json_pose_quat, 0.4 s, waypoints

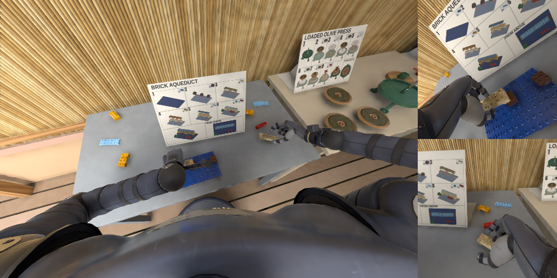R 413 -358 820, 9 60 -79, 99 -14 0, 29, tips 15 16 125, 15 78 125, 7 43 74, -10 40 66, -22 39 60. L 333 76 809, 0 0 -100, -99 -17 0, 15, tips 15 -27 124, 16 -68 125, 7 -45 63, -10 -42 56, -22 -42 51. Base. Head -8 60. Camera 116 -9 1379, 50 -7 -87, -14 -99 0
{"right": {"position": [0.413, -0.358, 0.820], "rotation": [0.210, -0.717, -0.619, -0.242], "gripper": 0.029, "thumb": [0.015, 0.016, 0.125], "index": [0.015, 0.078, 0.125], "middle": [0.007, 0.043, 0.074], "ring": [-0.010, 0.040, 0.066], "little": [-0.022, 0.039, 0.060]}, "left": {"position": [0.333, 0.076, 0.809], "rotation": [0.001, 0.764, -0.646, 0.002], "gripper": 0.015, "thumb": [0.015, -0.027, 0.124], "index": [0.016, -0.068, 0.125], "middle": [0.007, -0.045, 0.063], "ring": [-0.010, -0.042, 0.056], "little": [-0.022, -0.042, 0.051]}, "base": [0.000, 0.000, 0.000], "head": [-0.139, 1.047]}

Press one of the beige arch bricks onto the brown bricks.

{"right": {"position": [0.420, -0.385, 0.813], "rotation": [0.198, -0.751, -0.576, -0.255], "index": [0.014, 0.077, 0.125]}, "left": {"position": [0.332, 0.076, 0.798], "rotation": [0.001, 0.763, -0.647, 0.001], "gripper": 0.000, "thumb": [0.016, -0.042, 0.119], "index": [0.018, -0.052, 0.121], "middle": [0.007, -0.045, 0.062], "ring": [-0.010, -0.042, 0.057], "little": [-0.021, -0.041, 0.052]}}
